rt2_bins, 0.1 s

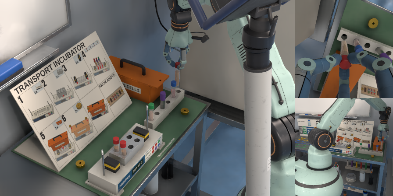R 506 -241 945, 2 -2 -100, -2 100 -2, 12, tips 0 -13 145, 14 8 145, -12 7 146. Base. Camera -389 910 1884, 54 -59 -60, -74 -67 0

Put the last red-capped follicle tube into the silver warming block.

0 132 136 141 127 126 131 207 128 128 128 128 128 128 128 128 128 128 128 128
